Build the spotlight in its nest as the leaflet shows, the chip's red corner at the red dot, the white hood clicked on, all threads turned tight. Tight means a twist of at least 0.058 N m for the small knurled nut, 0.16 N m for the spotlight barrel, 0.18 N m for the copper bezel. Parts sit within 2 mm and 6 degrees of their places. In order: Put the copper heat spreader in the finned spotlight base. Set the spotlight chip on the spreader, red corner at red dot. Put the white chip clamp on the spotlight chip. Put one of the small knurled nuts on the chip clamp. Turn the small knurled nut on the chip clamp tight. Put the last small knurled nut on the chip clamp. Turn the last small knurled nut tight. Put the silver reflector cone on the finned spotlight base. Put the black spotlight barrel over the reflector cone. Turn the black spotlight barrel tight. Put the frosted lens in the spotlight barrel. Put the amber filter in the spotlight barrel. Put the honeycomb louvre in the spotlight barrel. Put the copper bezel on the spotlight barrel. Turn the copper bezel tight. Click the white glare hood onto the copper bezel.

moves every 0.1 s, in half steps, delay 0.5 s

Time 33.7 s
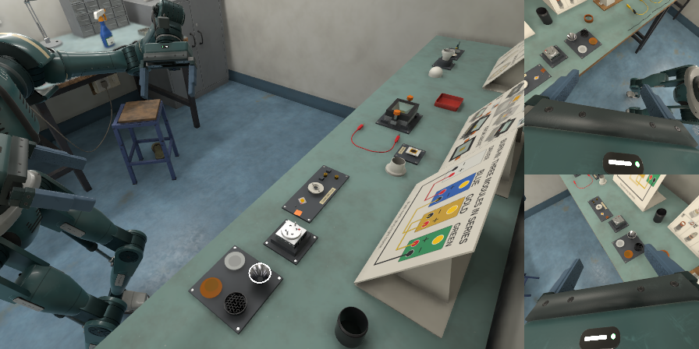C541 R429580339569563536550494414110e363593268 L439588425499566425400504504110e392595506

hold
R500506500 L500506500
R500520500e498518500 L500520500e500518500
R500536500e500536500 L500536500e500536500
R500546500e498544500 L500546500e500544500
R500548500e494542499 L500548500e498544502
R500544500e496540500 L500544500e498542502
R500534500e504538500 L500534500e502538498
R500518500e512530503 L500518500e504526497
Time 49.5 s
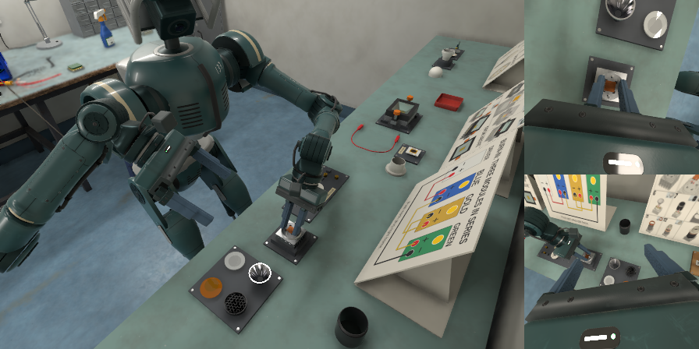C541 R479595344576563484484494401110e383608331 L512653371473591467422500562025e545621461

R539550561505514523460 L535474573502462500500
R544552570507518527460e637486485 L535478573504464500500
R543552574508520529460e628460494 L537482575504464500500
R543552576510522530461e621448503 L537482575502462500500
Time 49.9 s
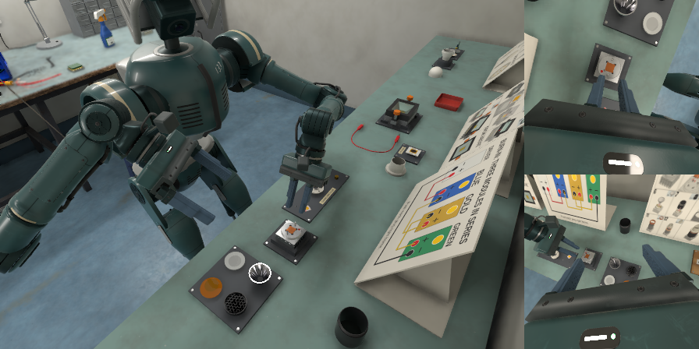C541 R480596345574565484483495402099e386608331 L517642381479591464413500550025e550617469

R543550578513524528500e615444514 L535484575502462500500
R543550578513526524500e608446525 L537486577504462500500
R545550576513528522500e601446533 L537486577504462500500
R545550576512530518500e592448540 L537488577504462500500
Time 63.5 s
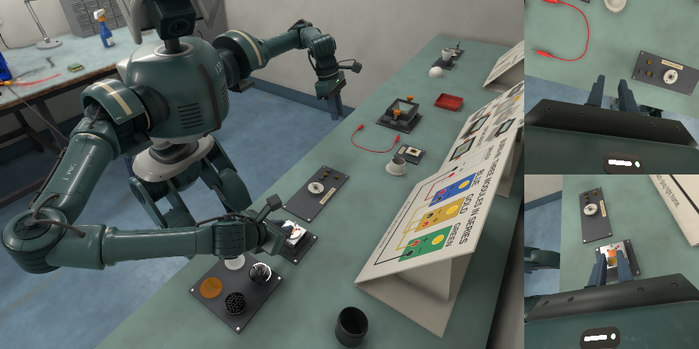C541 R510646368553560561576500435018e409599325 L557630465528594481444500417025e533593550

hold
hold
hold
R507504509
R516508518e518500500
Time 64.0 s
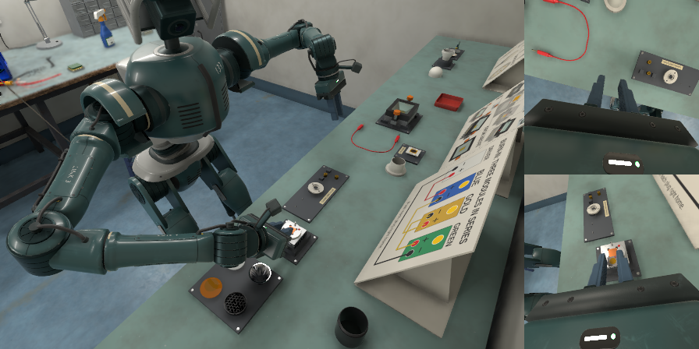C541 R510648368551558564578500437018e409601325 L557630465528594481444500417025e533593550

R519512523e524502501
R519514523500500498500e522504501
R512514516
R505510505
R502506500
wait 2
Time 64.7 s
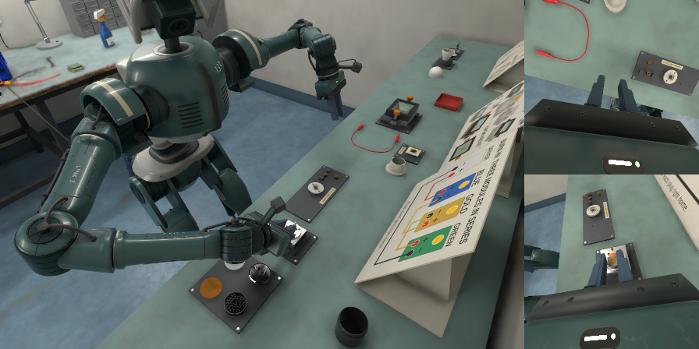C541 R513649372551558564578500437018e412602326 L557630465528594481444500417025e533592550

hold
R500502500
hold
R500504500
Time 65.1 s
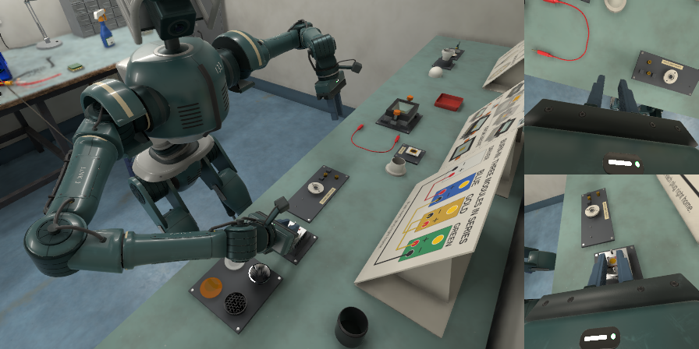C541 R515652374552557564578499438018e414603326 L557630465528594481444500417025e533593550

R500506500
R500506500
R500506500
R500506500500500500500
hold
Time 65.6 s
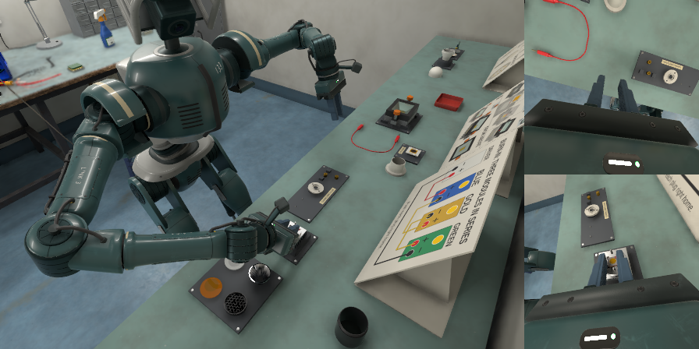C541 R515652374552557564578499437018e415603326 L557630465528594481444500417025e533593550

hold
R500500500
hold
hold
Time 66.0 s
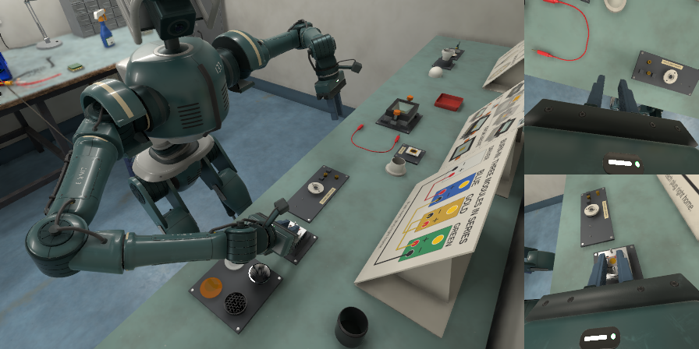C541 R515653374552557564578499437018e415603326 L557630465528594481444500417025e533593550

hold
R500500500500500500510
R500500500500500500506
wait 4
R500488500
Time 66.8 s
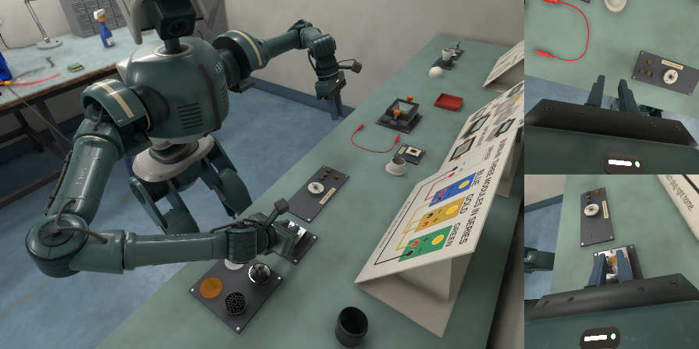C541 R515653374552557564578499437018e415603326 L557630465528594481444500417025e533593550

R496474500
R493466495498506502500
R489466493498514504500
R483468488495520505500
R480472485493526507500
R478474483493530509500
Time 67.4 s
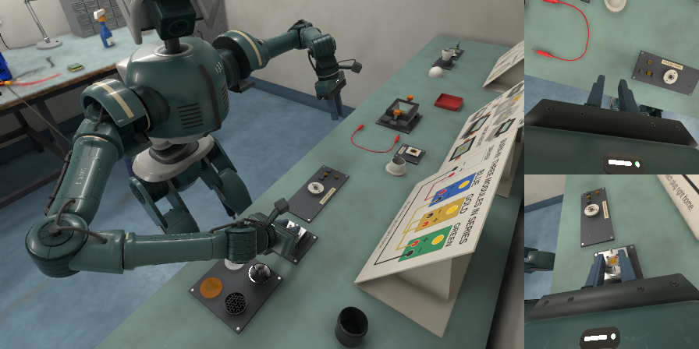C541 R515652374552557564578499437024e414603326 L557630465528594481444500417025e533593550

R474478483493534509500
R472480480493536511500
R470482480495536511500 L498502498500500500530
R470484480494536513500 L492508485
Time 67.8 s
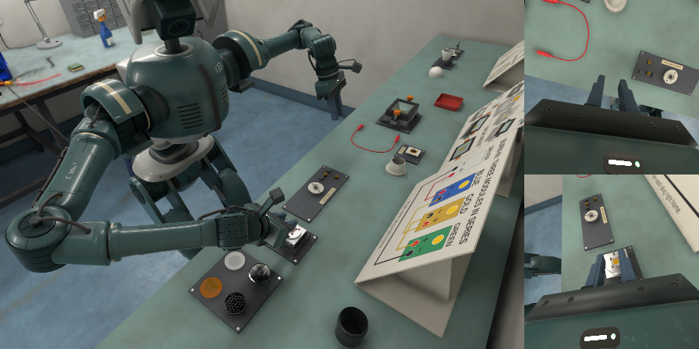C541 R512644372556560557572500430024e409597325 L557630465528594481444500417025e533593550

R468484480494536513500 L482516470
R468486478496536514500 L470526448
R466488478498536514500e481484508 L460532429500500502500
R466488478498536514500 L456534418
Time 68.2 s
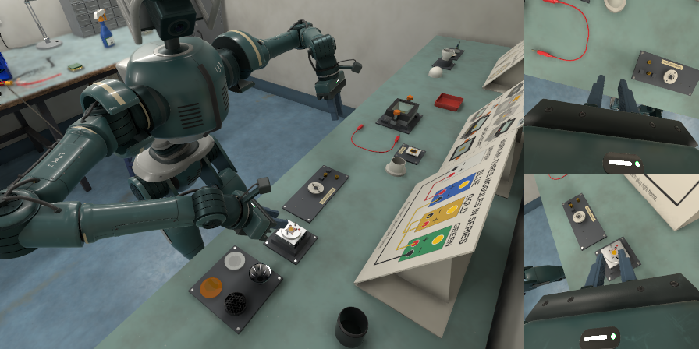C541 R507639368564567539552499415024e401587326 L557630465528594481444500417025e533593550

R464488479498536514500 L456532418500498500500
R464488481498536514500 L454532418500498500500e540544390
R464490481500534514500 L452536417e531526393
R462490479503534512500 L454540418500500502500e523514398
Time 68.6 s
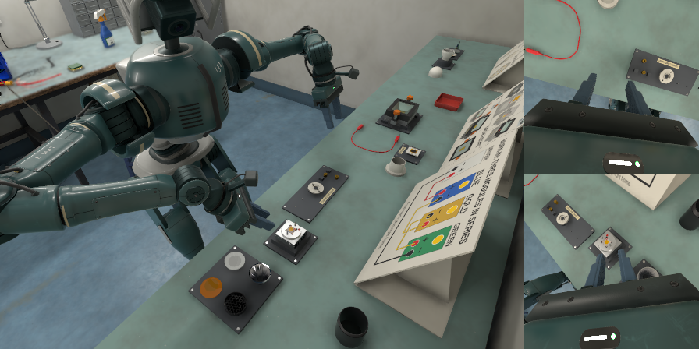C541 R500636364565574518527499404024e395583327 L553634459528594481444500417055e539598543

R462492479503536512500 L457544422e515512409
R462492481502536514500 L465548439e503520428
R462494483502534514500 L475550457500500502500e496528453
R460494483504534513500 L485542476
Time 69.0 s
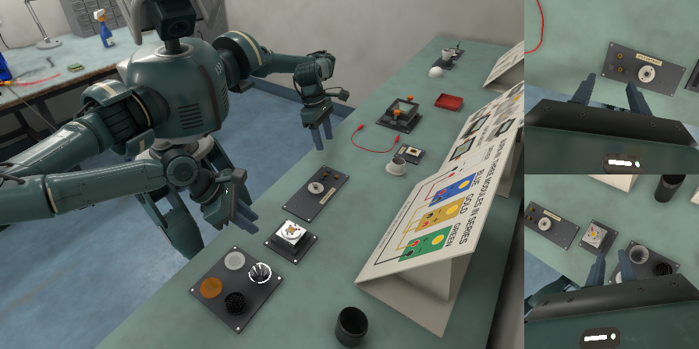C541 R492633359560580500500500400024e391580328 L543641441527594482444500417055e551612519

R460494483504536513500 L493530489
R460494483506536513500 L498516498
R460494483507534511500
R460498483507532511500
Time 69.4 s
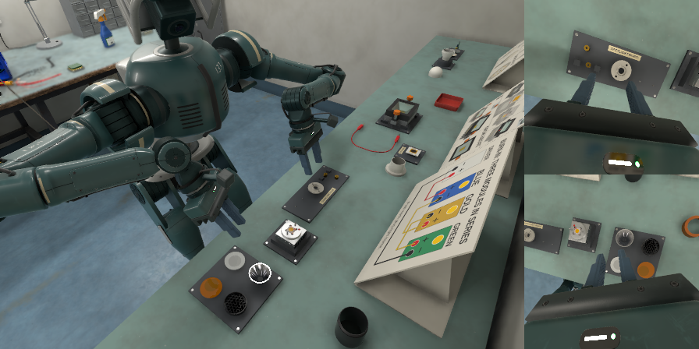C541 R483631354550586486473500404024e389579329 L534651424527595482444500417055e554615499

R462500485507530509500
R467504488505522507500 L500500500
R473506491503516504500
R485506494
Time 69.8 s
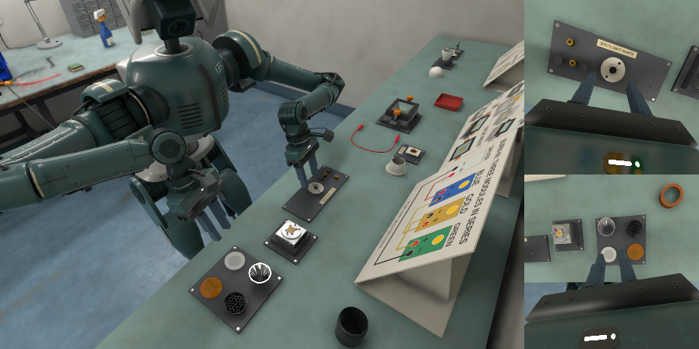C541 R474630351537590478448501414024e387578330 L532658421526595482444500417055e553619496

hold
hold
hold
L511504491500498500500
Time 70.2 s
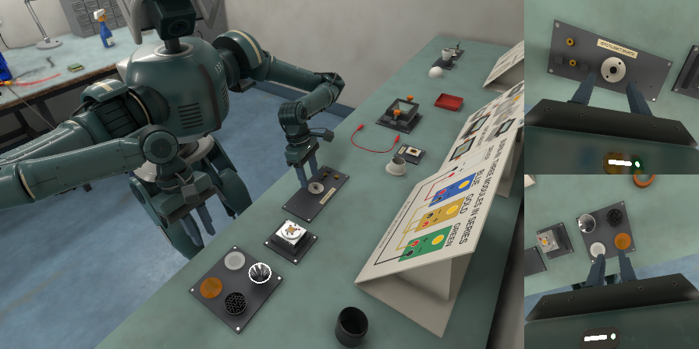C541 R466629347526593476431501428024e383580331 L532658421526595482444500417055e553619496

L522508483
L527510481
L522512485
L513514492
L504514499
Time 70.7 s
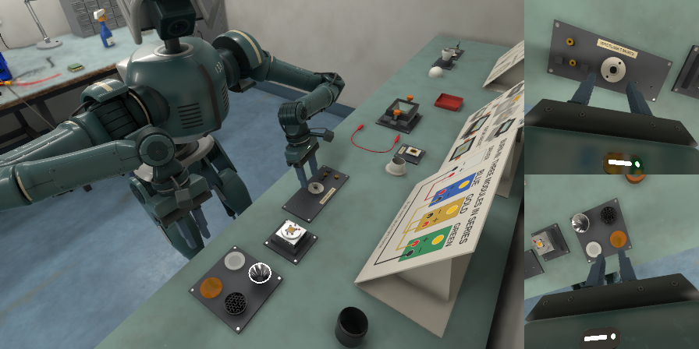C541 R464630347525594476428501430024e381581331 L532658421526595482444500417055e553619496

L500512500
L500510500
L500506500
hold
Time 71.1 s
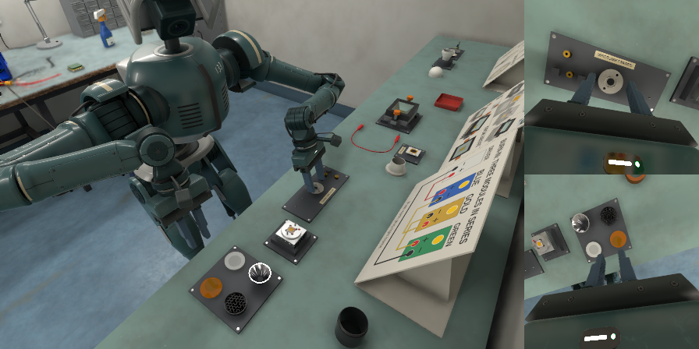C541 R464630347525594476428501430024e381581331 L537660417526595483445500416055e553620495

hold
L500500500500500500487
hold
hold
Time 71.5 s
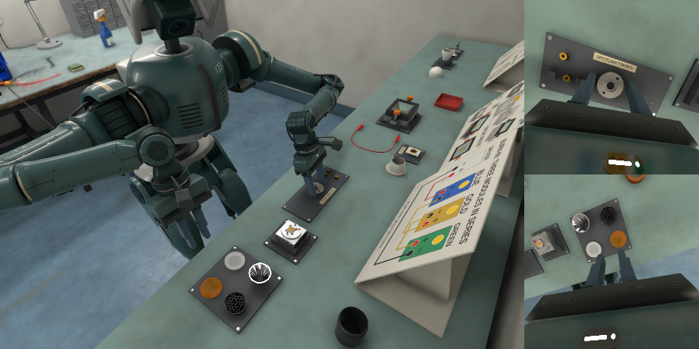C541 R464630347525594476428501430024e381581331 L537663417526595482445500416055e552621495

hold
hold
hold
L498484498
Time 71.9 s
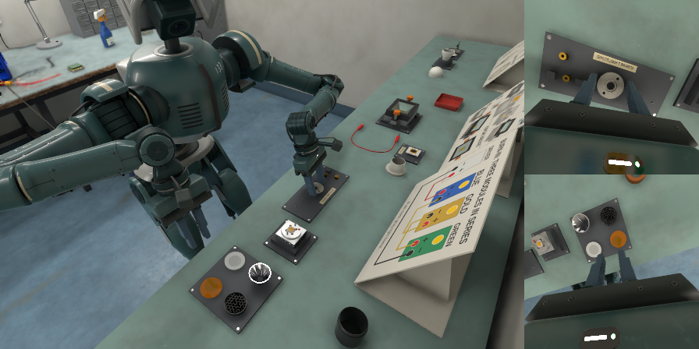C541 R464630347525594476428501430024e381581331 L537663417526595482445500416047e552621496

L497468496500502500500
L492464487500510500500
L487468476500518500500
L482474470500526500500
L480478465500532500500
L478482463500534500500
L478484463500534500500
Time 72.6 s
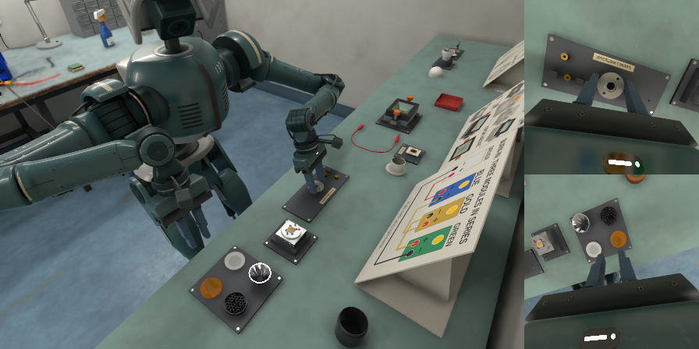C541 R464630347525594476428501430024e381581331 L537660417526595482445500417046e553619495

L476486463500536500500
L477486461498536500500
L477488461498534500500
L476490463500534500500
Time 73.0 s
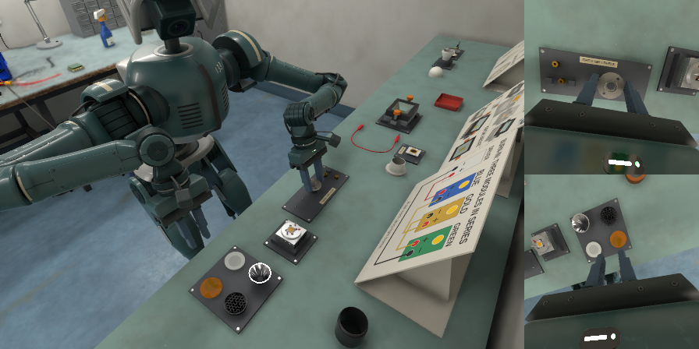C541 R464630347525594476428501430024e381581331 L533654410523595478430500429046e554617489

L475492461500536500500
L477494461500536500500
L476494463500534502500
L474494463500534502500
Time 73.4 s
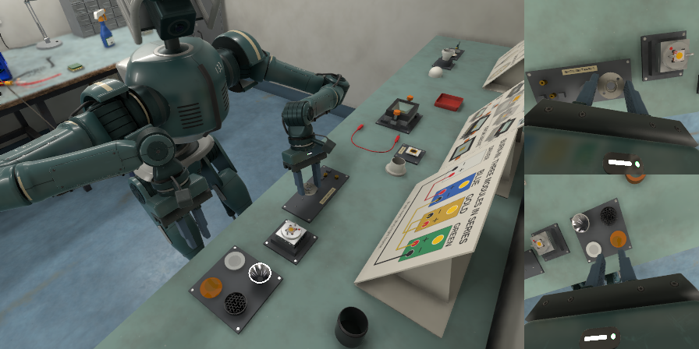C541 R464630347525594476428501430024e381581331 L528650402516595472413500450046e554615482

L475496461498534500500
L476498463500534500500
L480502469500530500500
L483506476500522500500
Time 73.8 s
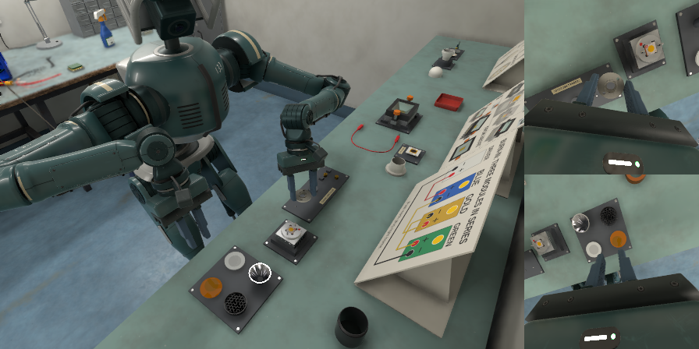C541 R464630347525594476428501430024e381581331 L523648393508595469403500475046e553614475

L492506487498512500500
hold
hold
L500500500
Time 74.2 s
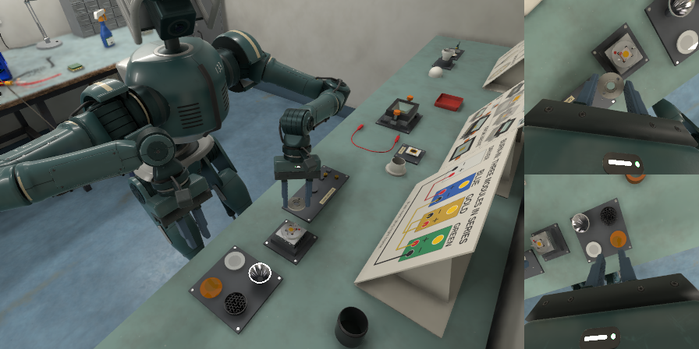C541 R464630347525594476428501430024e381581331 L517647385500595468400500501046e551613468

hold
hold
hold
L498500484
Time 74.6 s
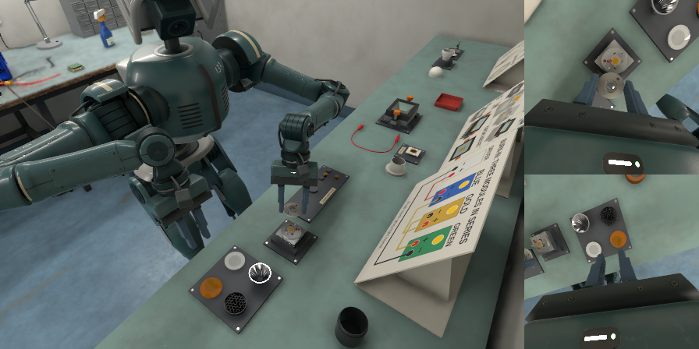C541 R464630347525594476428501430024e381581331 L515648382496595468401500512046e550613466

L496502465502498500500
L493504455
L494506453
L496508467
L498508484
L499506494
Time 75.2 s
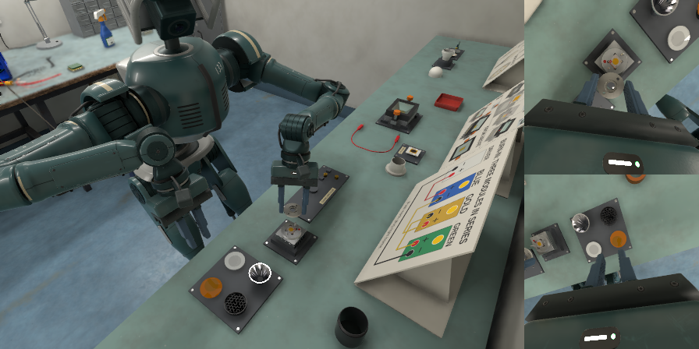C541 R464630347525594476428501430024e381581331 L515648380496595468401500512046e549613464

hold
hold
hold
hold
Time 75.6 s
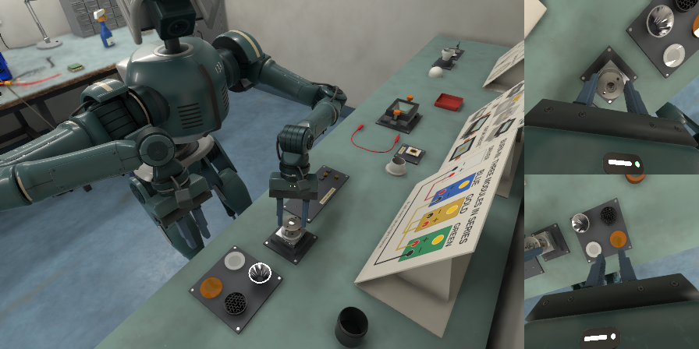C541 R464630347525594476428501430024e381581331 L514650371497595469401500511046e546612456

L500502500
L500504500
L500504500
hold
L500502500
L500506500
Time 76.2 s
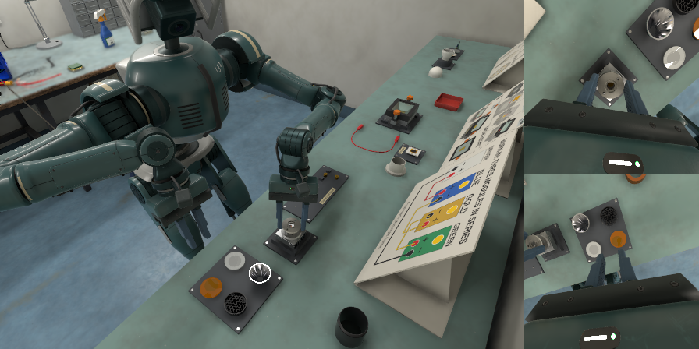C541 R464630347525594476429501430024e381581331 L513651371497595469401500511046e545613456

L500510500
L500510500
L500510500
L500508500
